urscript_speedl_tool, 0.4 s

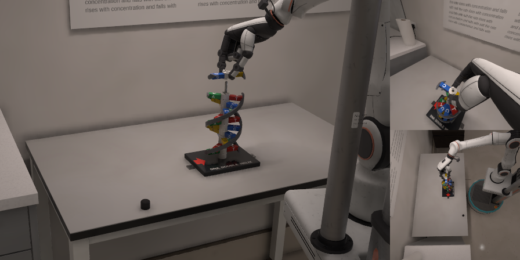R 114 489 1648, -34 91 -26, -64 -2 77, 10, tips 21 43 176, 22 85 178, 9 64 89, -15 61 80, -31 59 73. Camera 794, 1 38 92, 100 -3 0

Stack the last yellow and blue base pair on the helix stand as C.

speedl(in_tool([-0.011, 0.001, 0.023, 0.00, 0.00, 0.01]), a=5)
rq_move(255)
set_thumb([0.000, 0.000, 0.000])
set_index([0.000, 0.000, 0.000])
set_middle([0.000, 0.000, 0.000])
set_ring([0.000, 0.000, 0.000])
set_little([0.000, 0.000, 0.000])
